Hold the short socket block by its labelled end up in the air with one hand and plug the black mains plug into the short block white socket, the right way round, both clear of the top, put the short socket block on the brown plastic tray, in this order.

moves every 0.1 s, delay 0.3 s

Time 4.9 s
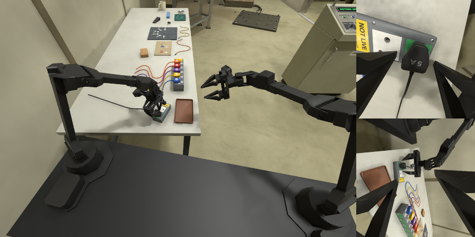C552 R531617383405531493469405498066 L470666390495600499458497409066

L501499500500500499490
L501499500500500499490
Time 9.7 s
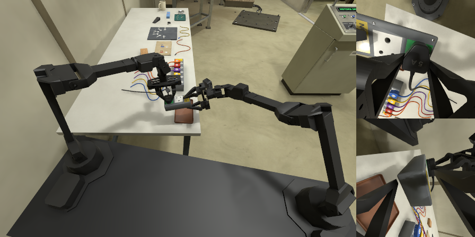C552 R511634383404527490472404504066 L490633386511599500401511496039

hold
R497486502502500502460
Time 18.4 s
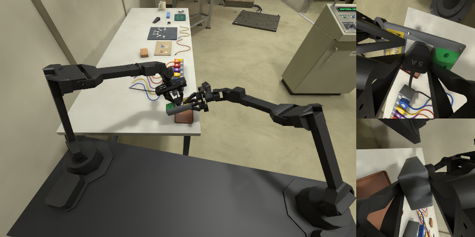C552 R511640385404527490473404503035 L502641389533594500406533496039

R502488503501501501500
hold
hold
R502488503501501501531
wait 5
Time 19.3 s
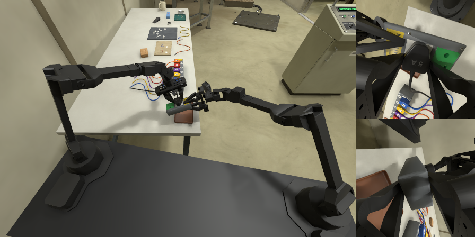C552 R511640385404527491473404503035 L502641389533594501406533496039

hold
hold
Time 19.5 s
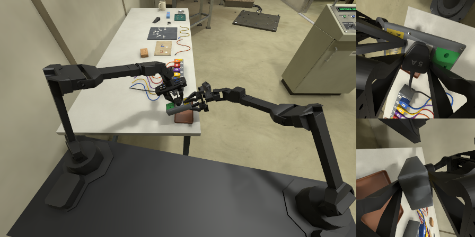C552 R511640385404527491473404504059 L502641389533594501406533496039

R502486501
R506480501503500502500
R512472500505500502500
R523465501506500503500
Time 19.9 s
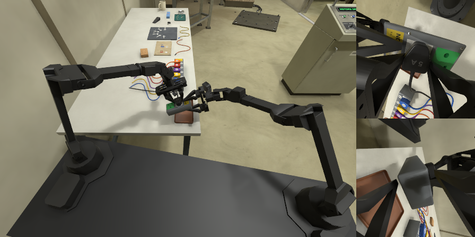C552 R511640385404527491473404504066 L503641389533594501406533496039

R532456502 L504485502
R544452504 L504489502501497498500
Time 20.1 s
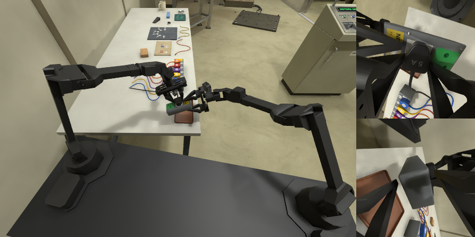C552 R512641385404527491472404505066 L503641389533594501406533496039

R554453505 L503494504500494500500
R562455505 L503496506499488502500
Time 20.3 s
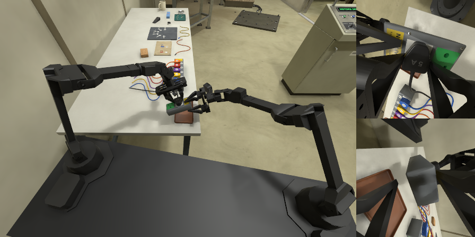C552 R514642385404528491472404505066 L503641389533594501406533496039

R567456505506500503500 L503498508499482503500
R566458504 L504498509498476504500
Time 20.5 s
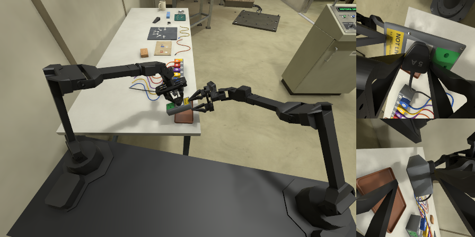C552 R519639385404527491472404504066 L503641389533594501406533496039

R561460504 L505497510498472505500
R549464502 L506497512497470505500
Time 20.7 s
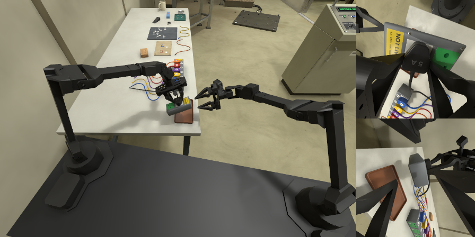C552 R528636386404527491473404504066 L502641390532595502406532491039

R535467500 L506497512497469505500
R521471499505500502500 L505497513498468506500
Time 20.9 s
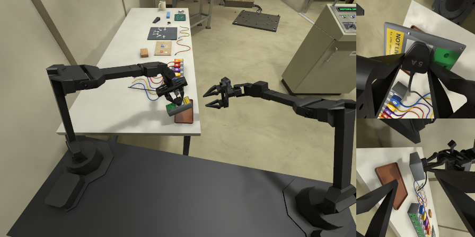C552 R538634387404527491473404503066 L502642391529596504407529478039

L504497513498468506500
L504497513498468506500
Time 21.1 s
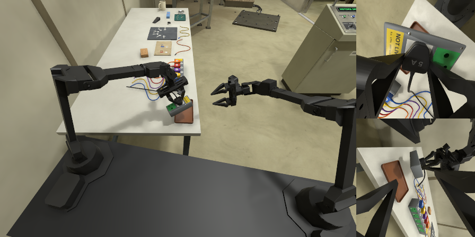C552 R547631388404526491474404503066 L503643392524597506411524462039

L504497513497468506500
L505498513497468506500
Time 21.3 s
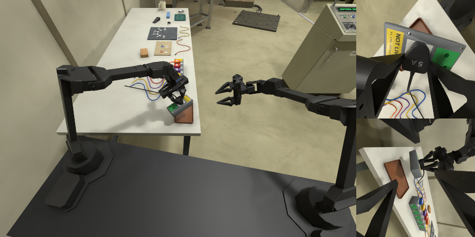C552 R551630388404526492474404503066 L503644394519598507418520446039

L505500513497467506500
L504504514497467506500
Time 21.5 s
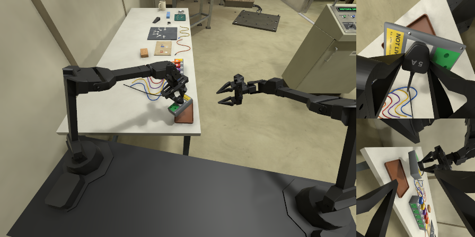C552 R552630388404526492474404503066 L503645396513599508428515432039

L503508514497467506500
L502512513498470505500
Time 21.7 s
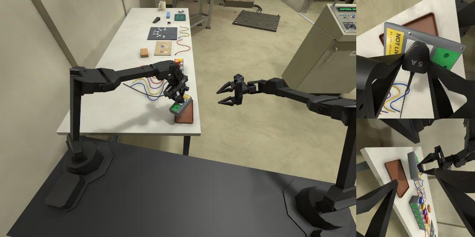C552 R552630388404526492474404503066 L503646398508599508441511420039

L502513512498473504500
L502510510499479503500
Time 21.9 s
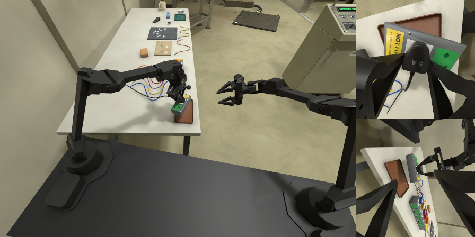C552 R552630388404526492474404503066 L503647399502600506457507410039

L503506508499485502500
hold
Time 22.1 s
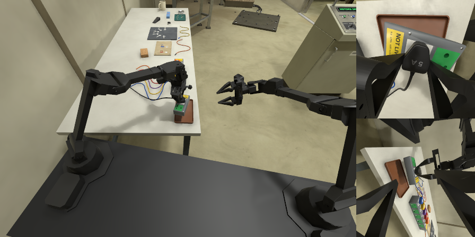C552 R552630388404526492474404503066 L504650401498600504473503404039

hold
hold
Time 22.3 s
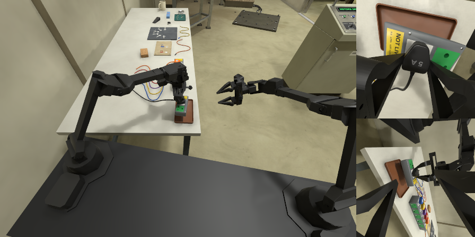C552 R552630388404526492474404503066 L504653402494600502486501401039

hold
L501496503
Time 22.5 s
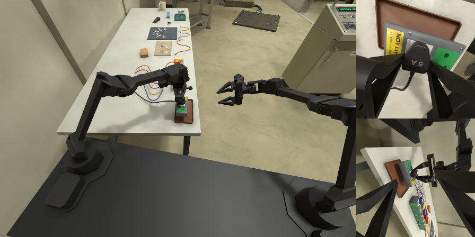C552 R552630388404526492474404503066 L504655402492600501492500400039

L500502502501499499500
L500508502
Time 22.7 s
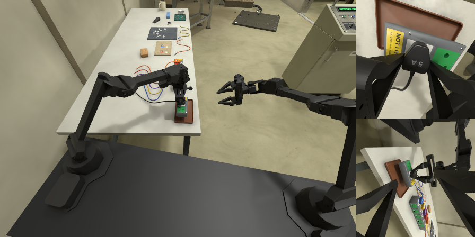C552 R552630388404526492474404503066 L504656403492600500492500400039

L500513501501498499500
L501516502
L501516503501499498500
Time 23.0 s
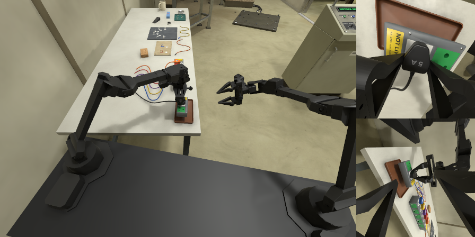C552 R552630388404526492474404503066 L504656403492600501493500400039

L501514503
L500511503
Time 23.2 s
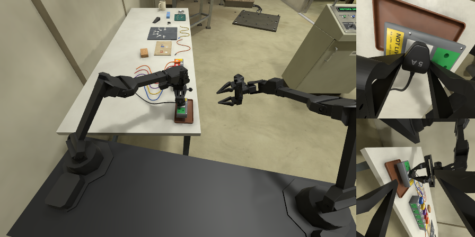C552 R552630388404526492474404503066 L504659403492600500493500400039

L500506502
L501501502
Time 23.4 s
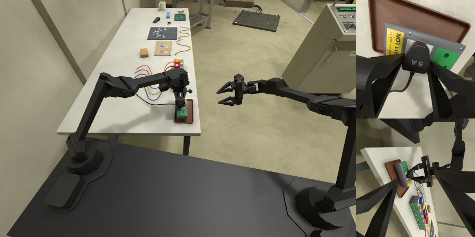C552 R552630388404526492474404503066 L504662403492600501494500400039

L502492502502500498500
L504485502502500497500
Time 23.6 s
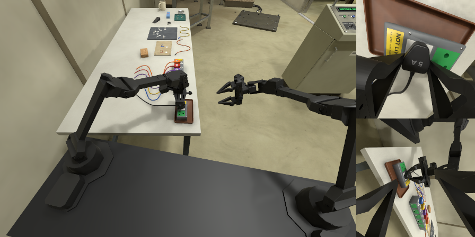C552 R552630388404526492474404503066 L504665403493600501494500400039

L504483502
hold
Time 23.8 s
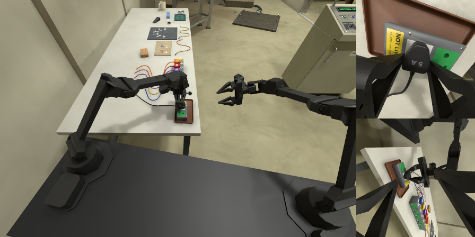C552 R552630388404526492474404503066 L504665403493600501494500400039

hold
L503487502
hold
hold
hold
L503487502502500498527
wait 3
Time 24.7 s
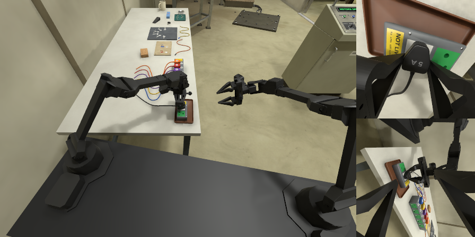C552 R552630388404526492474404503066 L504665403493600501494500400039

L504483503502500497500
L505473503503500496500
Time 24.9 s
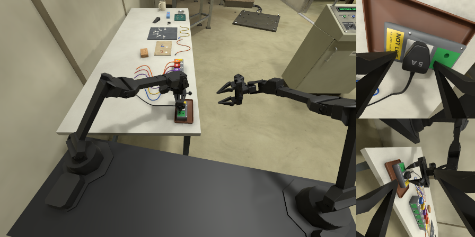C552 R552630388404526492474404503066 L504665403493600501493500400066

L506463503504500495500
L506454503
L505443503
L501434502
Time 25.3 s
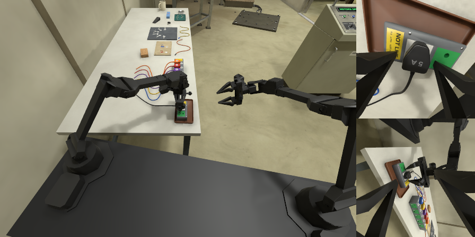C552 R552630388404526492474404503066 L504665403493600501494500400066

L496429500
L489427497504499495500
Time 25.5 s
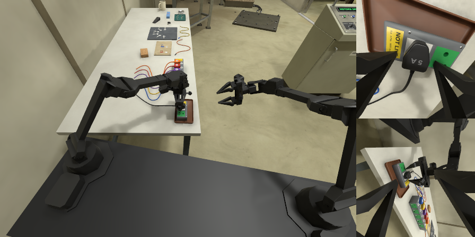C552 R552630388404526492474404503066 L504664403492600500494500400066

L484427494503499496500
L481429493
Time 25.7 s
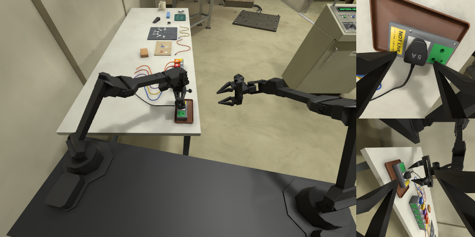C552 R552630388404526492474404503066 L503659403493600500494500400066

L481436492
L484446494
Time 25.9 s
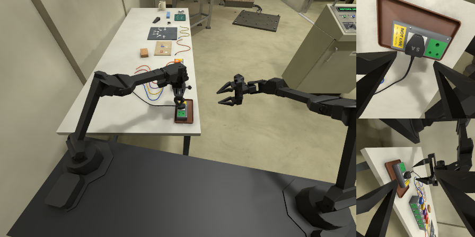C552 R552630388404526492474404503066 L502652402493600501494500400066

L488455496
hold
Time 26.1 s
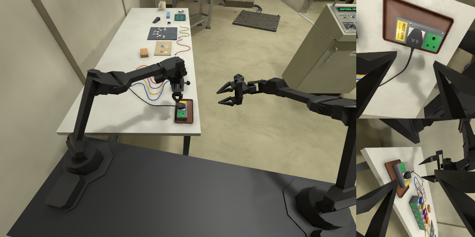C552 R552630388404526492474404503066 L500644401493600501494500400066

hold
L497476499
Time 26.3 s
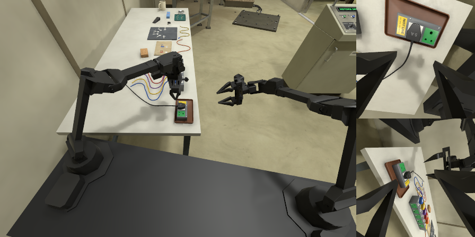C552 R552630388404526492474404503066 L497638400493600501494500400066

hold
hold
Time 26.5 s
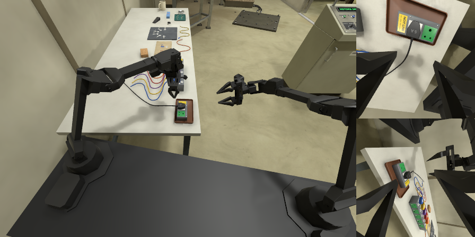C552 R552630388404526492474404503066 L496636399493600501494500400066

hold
hold
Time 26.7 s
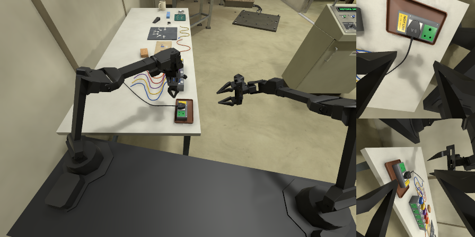C552 R552630388404526492474404503066 L496635399493600501494500400066

hold
hold
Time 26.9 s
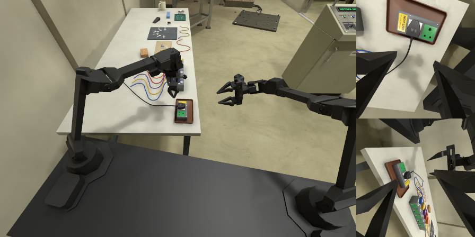C552 R552630388404526492474404503066 L496635399493600501494500400066

hold
hold
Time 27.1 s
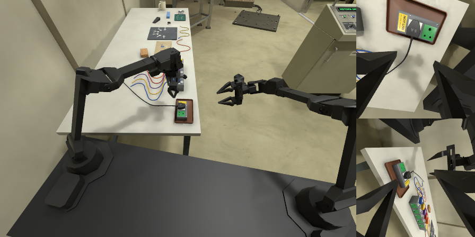C552 R552630388404526492474404503066 L496635399493600501494500400066

hold
hold
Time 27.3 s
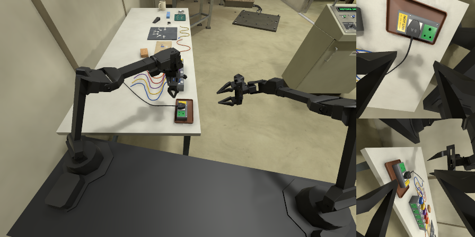C552 R552630388404526492474404503066 L496635399493600501494500400066

done
